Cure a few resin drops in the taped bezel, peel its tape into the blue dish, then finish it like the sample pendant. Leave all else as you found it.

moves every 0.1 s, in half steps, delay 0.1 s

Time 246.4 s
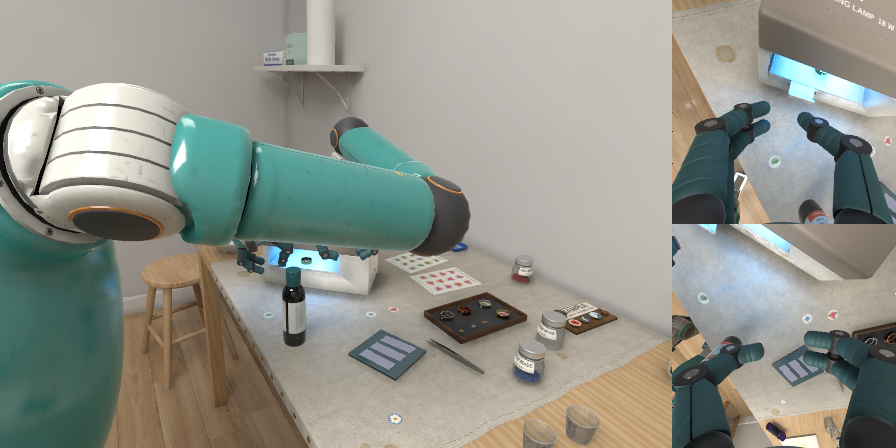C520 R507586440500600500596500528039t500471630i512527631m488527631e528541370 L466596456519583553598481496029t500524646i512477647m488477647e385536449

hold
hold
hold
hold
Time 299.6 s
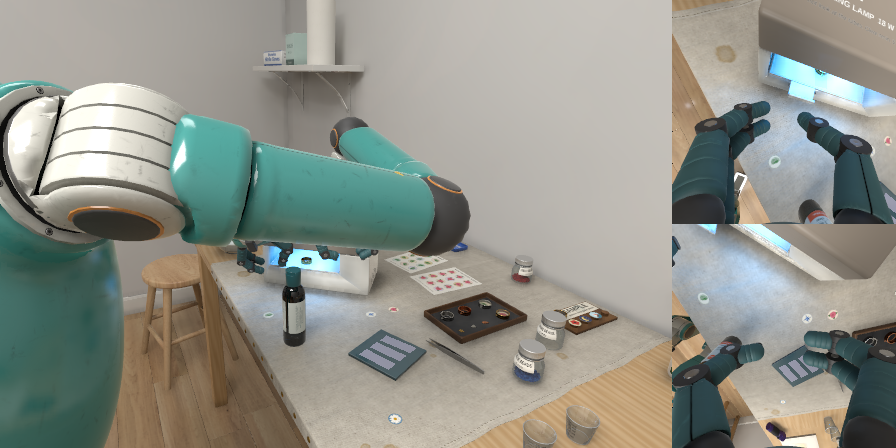C520 R507586440500600500596500528039t500471630i512527631m488527631e528541370 L466596456519583553598481496029t500524646i512477647m488477647e385536449

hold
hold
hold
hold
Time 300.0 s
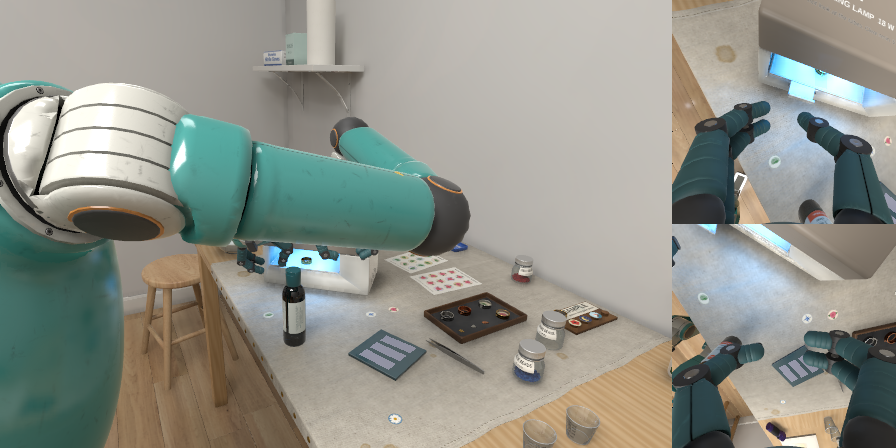C520 R507586440500600500596500528039t500471630i512527631m488527631e528541370 L466596456519583553598481496029t500524646i512477647m488477647e385536449

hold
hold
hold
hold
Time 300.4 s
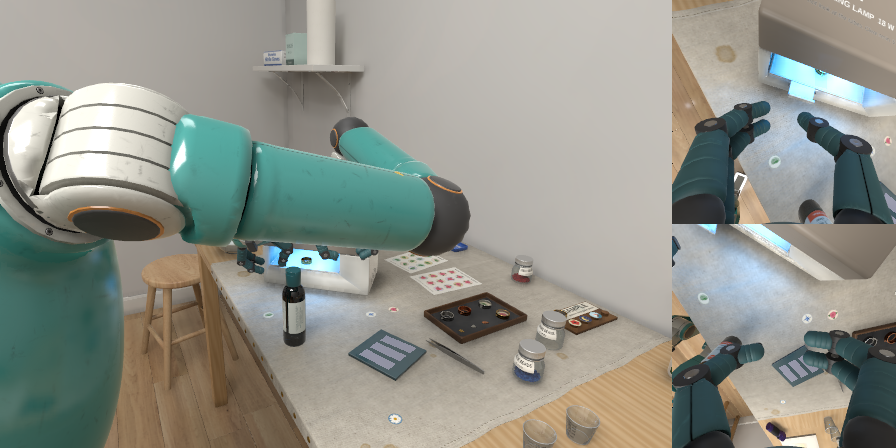C520 R507586440500600500596500528039t500471630i512527631m488527631e528541370 L466596456519583553598481496029t500524646i512477647m488477647e385536449

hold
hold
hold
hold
